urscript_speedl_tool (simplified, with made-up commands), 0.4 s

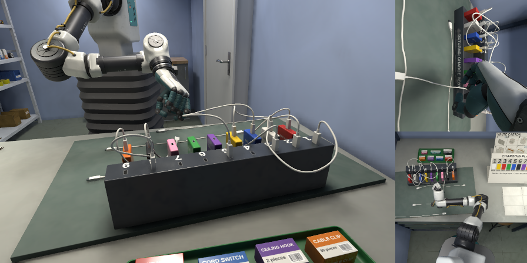R -88 224 621, -31 87 -39, 88 10 -46, 12, tips 18 28 107, 18 66 108, 6 44 75, -10 40 66, -22 39 59. Base. Camera 347, -1 39 92, 100 2 0

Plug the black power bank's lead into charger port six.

speedl(in_tool([0.013, -0.005, 0.001, 0.00, 0.03, -0.04]), a=5)
rq_move(222)
set_thumb([0.000, 0.000, 0.000])
set_index([0.000, 0.000, 0.000])
set_middle([0.000, 0.000, 0.000])
set_ring([0.000, 0.000, 0.000])
set_little([0.000, 0.000, 0.000])
set_base([0.000, 0.000, 0.000])
